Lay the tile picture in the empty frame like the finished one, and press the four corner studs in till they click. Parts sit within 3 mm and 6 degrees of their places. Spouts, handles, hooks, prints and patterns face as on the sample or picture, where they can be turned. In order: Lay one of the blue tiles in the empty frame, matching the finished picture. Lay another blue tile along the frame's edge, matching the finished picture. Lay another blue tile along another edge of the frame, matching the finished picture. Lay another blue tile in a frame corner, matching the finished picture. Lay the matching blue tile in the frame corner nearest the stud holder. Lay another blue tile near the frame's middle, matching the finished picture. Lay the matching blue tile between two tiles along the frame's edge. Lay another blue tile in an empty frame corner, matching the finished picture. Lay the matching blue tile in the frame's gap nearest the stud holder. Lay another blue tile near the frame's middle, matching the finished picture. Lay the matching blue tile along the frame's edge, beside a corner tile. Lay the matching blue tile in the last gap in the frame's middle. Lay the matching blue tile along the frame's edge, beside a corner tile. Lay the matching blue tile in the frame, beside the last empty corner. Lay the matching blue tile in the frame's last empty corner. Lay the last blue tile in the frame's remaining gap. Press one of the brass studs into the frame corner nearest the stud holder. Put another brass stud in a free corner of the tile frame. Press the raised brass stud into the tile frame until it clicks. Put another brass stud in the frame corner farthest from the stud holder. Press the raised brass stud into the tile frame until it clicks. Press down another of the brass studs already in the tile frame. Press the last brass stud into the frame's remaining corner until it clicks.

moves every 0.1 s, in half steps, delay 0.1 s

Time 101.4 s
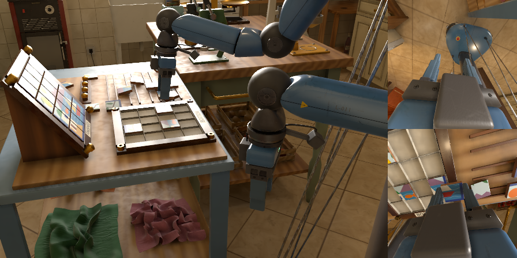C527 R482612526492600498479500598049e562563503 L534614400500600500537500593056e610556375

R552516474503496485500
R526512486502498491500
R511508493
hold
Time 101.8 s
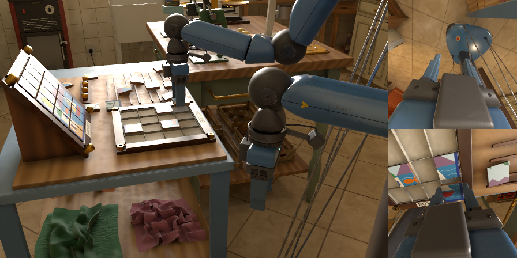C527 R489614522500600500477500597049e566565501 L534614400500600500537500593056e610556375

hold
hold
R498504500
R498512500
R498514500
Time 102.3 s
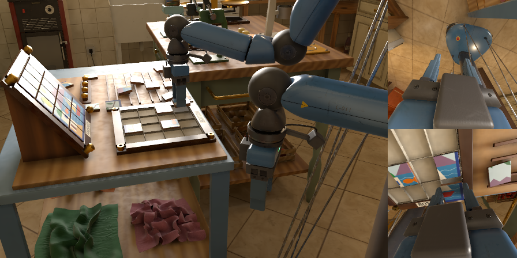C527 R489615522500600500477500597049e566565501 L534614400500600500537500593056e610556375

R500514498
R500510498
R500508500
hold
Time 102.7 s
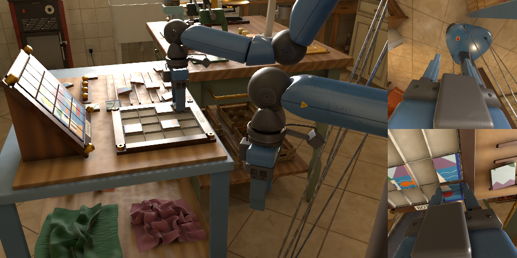C527 R489618522500600500477500597049e566565501 L534614400500600500537500593056e610556375

hold
hold
R500500500498500500510
R500500500498500500507
hold
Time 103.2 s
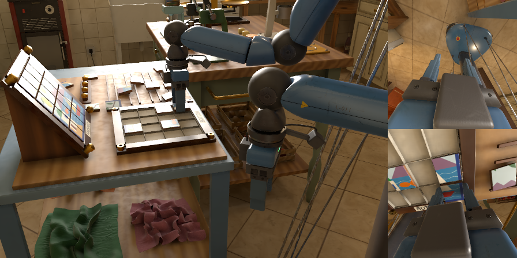C527 R489619522499600500477500597049e566565501 L534614400500600500537500593056e610556375

hold
R502496500
R500490500
R499484504
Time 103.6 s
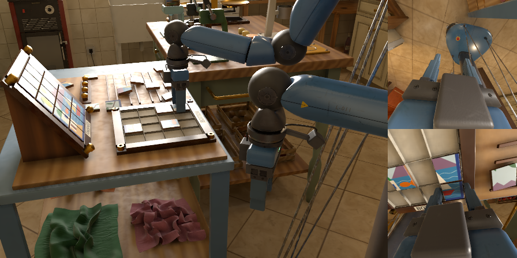C527 R489618522499600499477501597056e566565501 L534614400500600500537500593056e610556375

R498478509
R495478526500500502500
R493480551499500504500
R488488576499498504500
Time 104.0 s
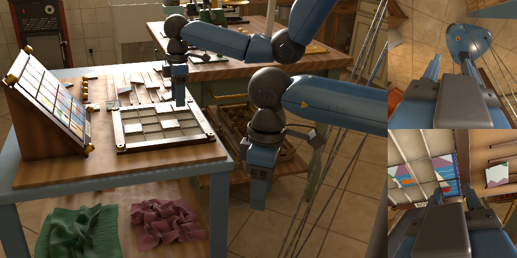C527 R489614525499600500477500597056e565565502 L534614400500600500537500593056e610556375

R484496596499500506500
R483500608499500506500
R484500610499500506500
R484498610500500508500
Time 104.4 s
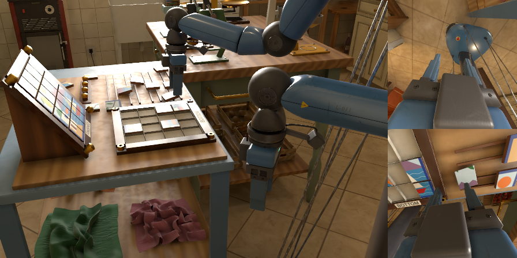C527 R485613545495600498476500597056e560561511 L534614400500600500537500593056e610556375

R484500610500500508500
R485502600499500506500
R486502585499500506500
R489504560499500506500
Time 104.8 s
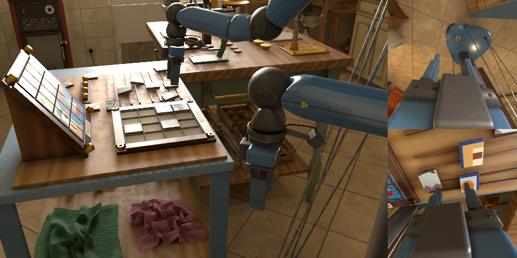C527 R482613569489599497476500597056e553552524 L534614400500600500537500593056e610556375

R495504532
R499502515
hold
hold
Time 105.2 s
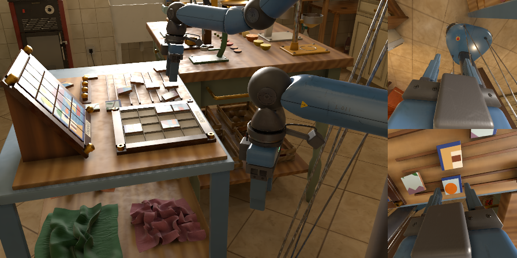C527 R480614578487599496476500597056e551547531 L534614400500600500537500593056e610556375

hold
hold
R496508499
R495516497500500502500
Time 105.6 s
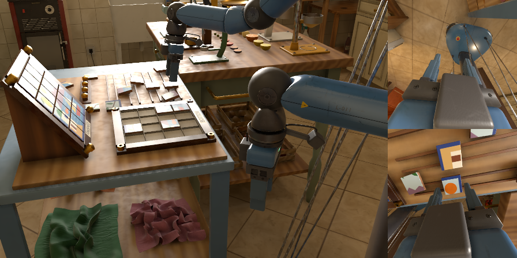C527 R480614578487599497476500597056e551547530 L534614400500600500537500593056e610556375

R495520497
R498520498
R500514500
R500510500
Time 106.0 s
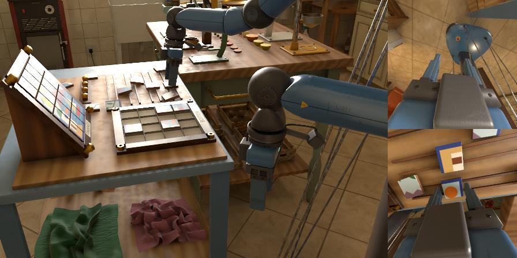C527 R480619577486599497476500597056e550546531 L534614400500600500537500593056e610556375

hold
R500500500
hold
hold
R500500500500500500490
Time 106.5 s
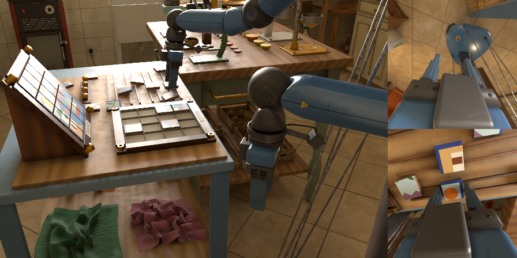C527 R480620577486599497476500597056e550546531 L534614400500600500537500593056e610556375

hold
hold
hold
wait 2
R500494500
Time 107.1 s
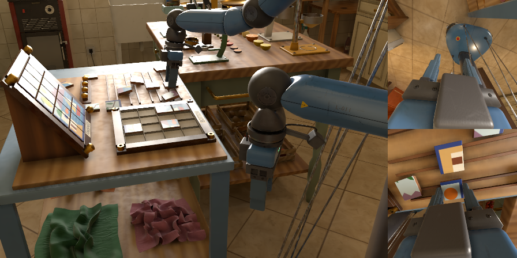C527 R480620577486599497476500597049e550546531 L534614400500600500537500593056e610556375

R500486500500500500496
R499476496
R498468490
R490468475
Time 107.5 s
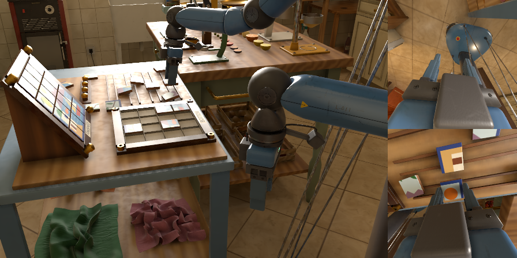C527 R479616577486599497476500597049e550547530 L534614400500600500537500593056e610556375

R479474451
R467482427
R459492409
R457500397
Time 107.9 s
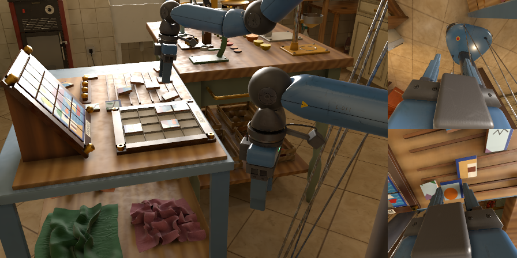C527 R473611562486599497476500597049e549550522 L534614400500600500537500593056e610556375

R454500395
R454500395
R454498395
R454500395
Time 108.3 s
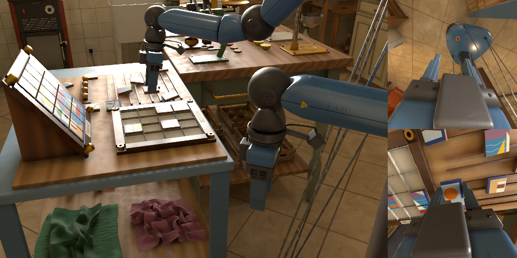C527 R462611538486599497476499597049e545551512 L534614400500600500537500593056e610556375

R454502395
R458506405
R464508420
R475510444
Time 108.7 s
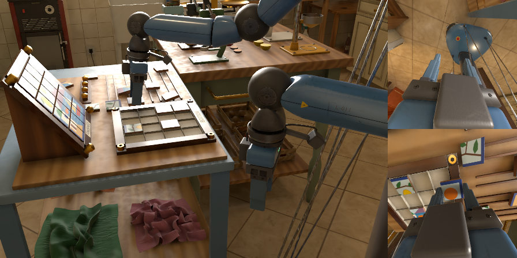C527 R453613517486599497476500597049e540548504 L534614400500600500537500593056e610556375

R487508470
R495504487
hold
hold
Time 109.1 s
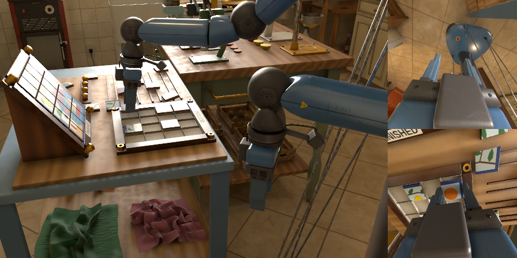C527 R451614513486599497476500597049e538547502 L534614400500600500537500593056e610556375

hold
R500506500500502498500
R500512498
R498516498
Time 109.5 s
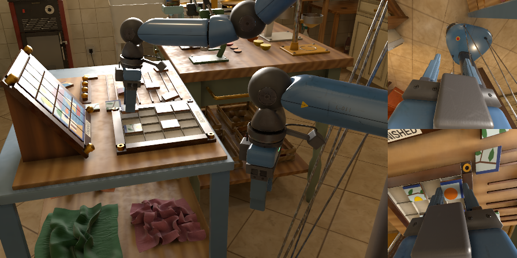C527 R451615513487599497477500597049e538547502 L534614400500600500537500593056e610556375

R498516500
R500510500
R502506500
hold
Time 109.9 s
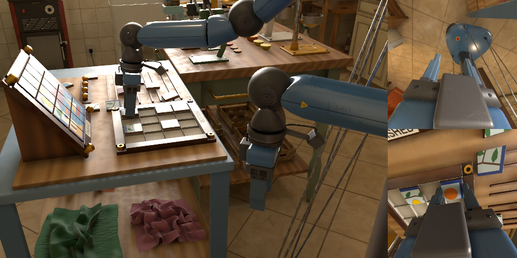C527 R451618513487599497477500597049e536546502 L534614400500600500537500593056e610556375

hold
R500500500
hold
R500500500500500500510
R500500500500500500507
hold
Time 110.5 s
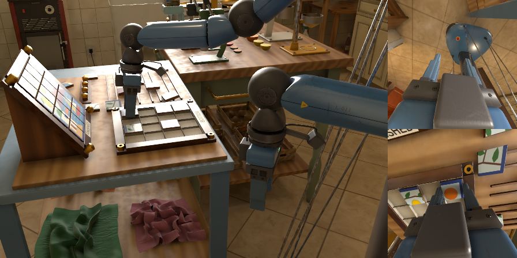C527 R451618513487599497477500597049e536546502 L534614400500600500537500593056e610556375

hold
R500500502
R500494502
R502486500
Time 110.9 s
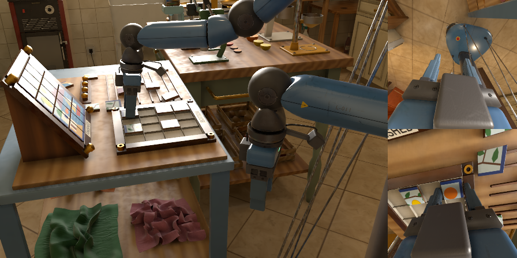C527 R451618513487599497477500597056e537546502 L534614400500600500537500593056e610556375

R505480505500498498500
R511476514501498496500
R526478533502496491500
R545484555503494485500
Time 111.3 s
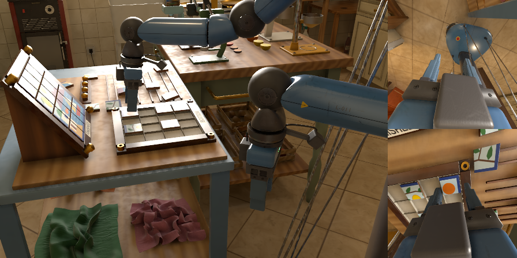C527 R454613517490599497475500597056e538547503 L534614400500600500537500593056e610556375

R562492576504492481500
R573498590503490479500
R577504596503490477500
R574504592505492478500
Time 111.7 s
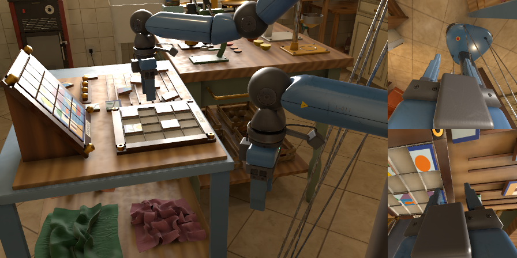C527 R467612533504600499469502595056e541548509 L534614400500600500537500593056e610556375

R563506580506492480500
R551508564506492482500
R534506542505496487500
R517504521503498493500
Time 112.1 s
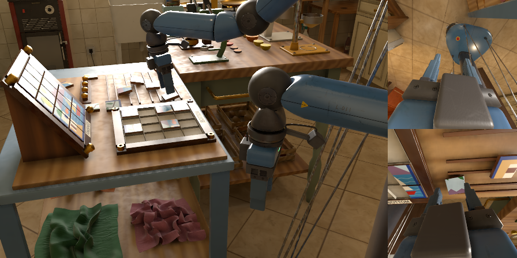C527 R481614550518598504464503593056e543548516 L534614400500600500537500593056e610556375

R506502509
hold
hold
R500500498
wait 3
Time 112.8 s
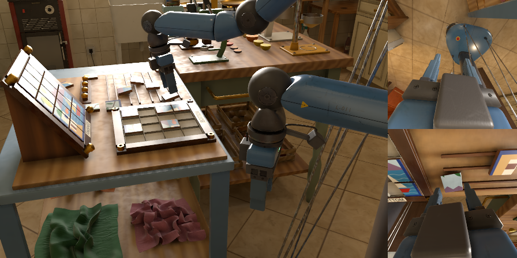C527 R481615551519598504464503593056e543548516 L534614400500600500537500593056e610556375

R500500498
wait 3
R498508500502500498500
R496516501503500495500
R496520501
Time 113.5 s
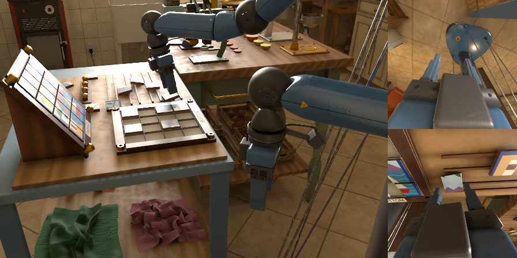C527 R481615551520598505464503593056e542547516 L534614400500600500537500593056e610556375

R498520500
R500516500
R500508500
R500504500
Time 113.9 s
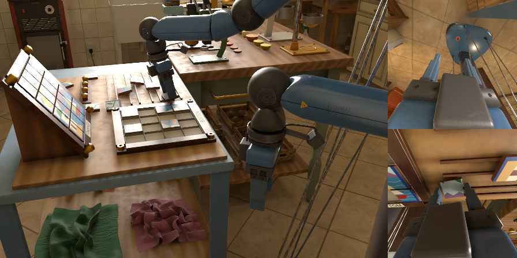C527 R481620551521598506464503593056e540545517 L534614400500600500537500593056e610556375

hold
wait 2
R500498500500500500490
hold
hold
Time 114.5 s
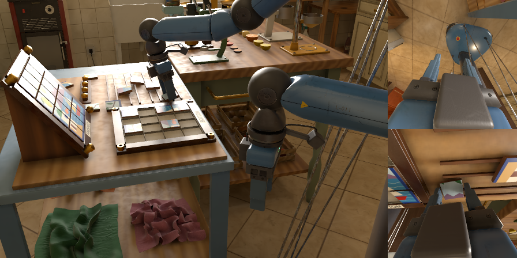C527 R480620551521598506464503593056e540545517 L534614400500600500537500593056e610556375

R502500500
hold
hold
R500496500500500500496
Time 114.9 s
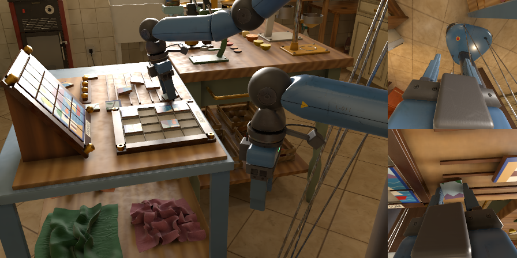C527 R481620551521598506464502593049e540545517 L534614400500600500537500593056e610556375

R500486500
R499474496
R500464490498502500500
R493464471499504504500
